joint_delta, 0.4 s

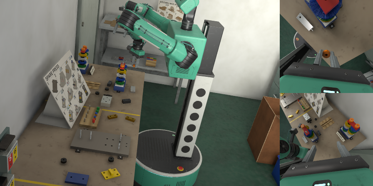R joints 100 59 -77 130 -80 69 15, 473 -141 1102, 29 50 -82, 86 -51 0, 73. L joints 117 5 -111 124 -77 61 149, 341 -47 924, 1 0 -100, 61 -79 1, 26. Torso joints 579. Base. Camera 488 2007 1771, -9 -89 -46, -99 3 15

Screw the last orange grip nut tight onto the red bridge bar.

R501501501499502501499500 L561629494492586549507474 T499 B500500500
